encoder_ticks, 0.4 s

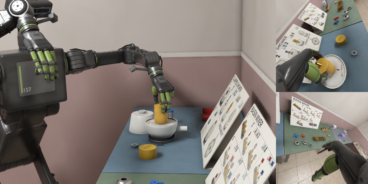R joints 112 37 -74 93 -101 97 -127, 520 -158 375, 0 0 -100, 100 0 0, 96, tips 15 -12 123, 21 106 124, 4 106 125, -13 107 122, -28 104 102. L joints 111 90 -108 114 82 -56 14, 434 400 141, 0 1 -100, -98 22 1, 48, tips 15 -17 124, 24 -80 125, 6 -79 125, -10 -43 56, -22 -42 51. Torso joints 367. Base. Camera 1690 -723 586, -76 61 -22, 63 78 -4
3325,2472,1206,3104,895,3156,605,96,15,-12,123,21,106,124,4,106,125,-13,107,122,-28,104,102,3305,3073,819,3349,2986,1405,2205,48,15,-17,124,24,-80,125,6,-79,125,-10,-43,56,-22,-42,51,367,0,0,2048

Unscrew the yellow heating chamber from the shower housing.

3322,2473,1205,3107,893,3154,607,96,15,-12,123,21,106,124,4,106,125,-13,107,122,-28,104,102,3311,2986,795,3449,2704,1164,2891,33,19,-51,114,22,-62,122,6,-61,120,-10,-43,56,-21,-42,51,369,0,0,2048
